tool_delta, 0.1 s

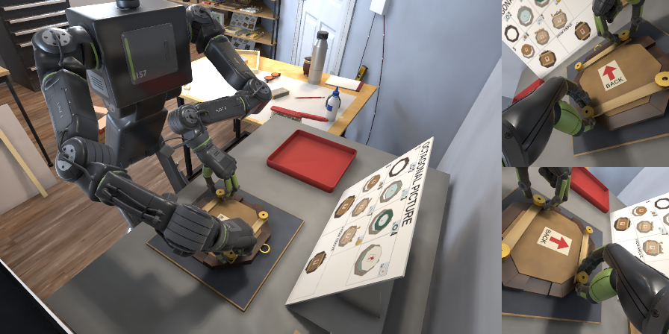R -24 580 389, -1 100 1, 72 0 69, 24, tips 15 27 124, 24 65 125, 6 66 124, -11 43 56, -22 42 51. L -65 578 585, 0 100 0, -90 0 43, 25, tips 14 -26 124, 24 -66 126, 6 -67 125, -10 -41 57, -22 -41 52. Base. Camera 632, 2 64 77, 100 -4 0

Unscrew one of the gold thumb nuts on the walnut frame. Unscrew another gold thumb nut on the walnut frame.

R500499498500500542502t500500500i500502500m500502500r500499502l500499501 L500500498500500545504t501501500i500497500m500498500r500501506l501501504 B500500500
